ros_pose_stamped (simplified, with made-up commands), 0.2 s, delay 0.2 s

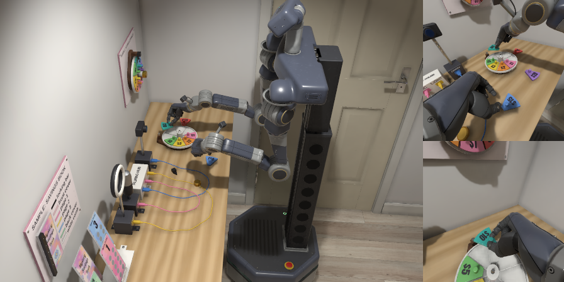R 566 -155 894, 46 31 -83, 64 -76 7, 0, tips 15 36 124, 17 58 126, 6 45 64, -10 41 57, -22 41 52. L 368 65 897, -22 -42 -88, -88 47 0, 8, tips 15 -30 124, 15 -63 125, 6 -44 74, -10 -40 66, -21 -39 60. Base. Camera 242 1578 2148, 5 -79 -62, -100 -7 1
right_pose: {position: {x: 0.5655, y: -0.1549, z: 0.8945}, orientation: {x: -0.895, y: -0.338, z: -0.284, w: 0.067}}
right_gripper: {position: 0.0002}
right_thumb: {thumb_x: 0.0148, thumb_y: 0.0363, thumb_z: 0.1242}
right_index: {index_x: 0.0166, index_y: 0.0582, index_z: 0.1257}
right_middle: {middle_x: 0.0064, middle_y: 0.0448, middle_z: 0.0637}
right_ring: {ring_x: -0.0101, ring_y: 0.0411, ring_z: 0.0571}
right_little: {little_x: -0.0216, little_y: 0.0408, little_z: 0.0517}
left_pose: {position: {x: 0.3683, y: 0.0650, z: 0.8966}, orientation: {x: 0.500, y: -0.831, z: 0.124, w: 0.209}}
left_gripper: {position: 0.0080}
left_thumb: {thumb_x: 0.0154, thumb_y: -0.0304, thumb_z: 0.1240}
left_index: {index_x: 0.0152, index_y: -0.0630, index_z: 0.1255}
left_middle: {middle_x: 0.0064, middle_y: -0.0438, middle_z: 0.0738}
left_ring: {ring_x: -0.0098, ring_y: -0.0400, ring_z: 0.0661}
left_little: {little_x: -0.0211, little_y: -0.0389, little_z: 0.0595}
base: {forward: 0.0000, left: 0.0000, turn_left: 0.000}

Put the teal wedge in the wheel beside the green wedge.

right_pose: {position: {x: 0.5575, y: -0.1237, z: 0.8689}, orientation: {x: -0.898, y: -0.322, z: -0.293, w: 0.062}}
right_gripper: {position: 0.0000}
right_thumb: {thumb_x: 0.0168, thumb_y: 0.0453, thumb_z: 0.1212}
right_index: {index_x: 0.0179, index_y: 0.0483, index_z: 0.1225}
right_middle: {middle_x: 0.0065, middle_y: 0.0452, middle_z: 0.0621}
right_ring: {ring_x: -0.0108, ring_y: 0.0427, ring_z: 0.0556}
right_little: {little_x: -0.0213, little_y: 0.0409, little_z: 0.0512}
left_pose: {position: {x: 0.3683, y: 0.0650, z: 0.8967}, orientation: {x: 0.500, y: -0.831, z: 0.124, w: 0.209}}
left_gripper: {position: 0.0077}
left_thumb: {thumb_x: 0.0156, thumb_y: -0.0310, thumb_z: 0.1240}
left_index: {index_x: 0.0155, index_y: -0.0621, index_z: 0.1254}
left_middle: {middle_x: 0.0063, middle_y: -0.0439, middle_z: 0.0738}
left_ring: {ring_x: -0.0099, ring_y: -0.0402, ring_z: 0.0656}
left_little: {little_x: -0.0212, little_y: -0.0393, little_z: 0.0592}
base: {forward: -0.0001, left: 0.0002, turn_left: 0.000}
